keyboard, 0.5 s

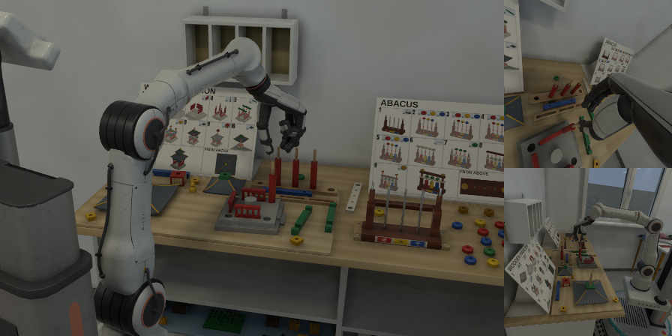R 74 547 1445, -1 100 0, 86 1 51, 30, tips 21 41 177, 33 92 178, 9 93 178, -14 57 93, -30 56 85. Base. Camera 751, 0 39 92, 100 -1 0

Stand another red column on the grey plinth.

> d71 f5 w73 e1 thumb 0 -1 0 ring 0 0 1
